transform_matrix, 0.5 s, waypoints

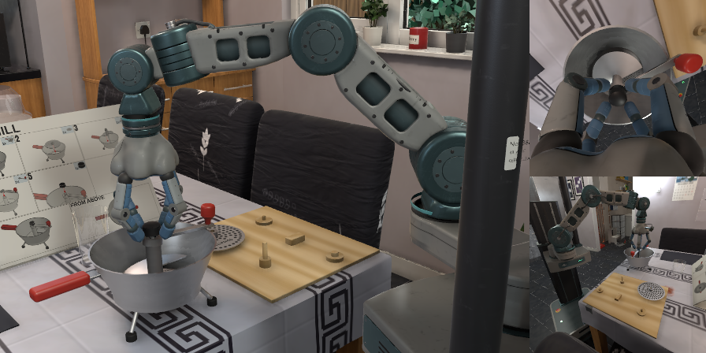R 421 446 161, 0 -1 -100, -78 -62 0, 42, tips 0 -31 157, 30 0 157, 0 30 157, -30 0 157. Camera -532 543 550, 91 -28 -31, -31 -95 -3
matrix: 0.620 -0.785 0.000 0.421 -0.785 -0.620 -0.006 0.446 0.005 0.004 -1.000 0.161; gripper: 0.042; thumb: 0.000 -0.031 0.157; index: 0.030 0.000 0.157; middle: 0.000 0.030 0.157; ring: -0.030 0.000 0.157

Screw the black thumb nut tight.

matrix: 0.624 -0.782 -0.007 0.422 -0.782 -0.624 -0.001 0.446 -0.004 0.006 -1.000 0.162; gripper: 0.035; thumb: 0.000 -0.028 0.157; index: 0.025 0.000 0.157; middle: 0.000 0.026 0.157; ring: -0.026 0.000 0.157
